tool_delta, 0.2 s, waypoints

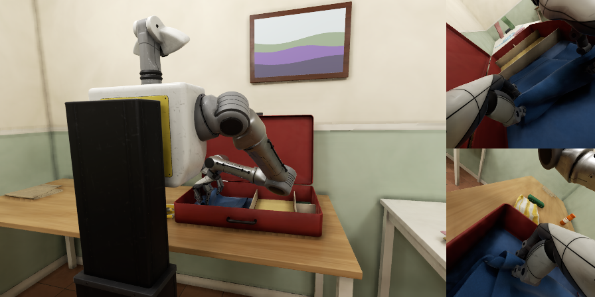R -117 445 1163, 5 100 -2, -96 5 26, 6, tips 15 27 134, 24 48 133, 8 50 135, -12 51 131. L -65 447 1345, 4 100 -1, -97 4 26, 3, tips 19 -54 130, 25 -74 135, 7 -73 134, -11 -70 130. Base. Camera 509, 0 14 99, 100 2 0

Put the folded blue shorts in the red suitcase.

R499501501500500500494t505541484i495484491m497490495r500496498 L500501501500500500497t502478488i498518495m500508497r500502500 B500500500
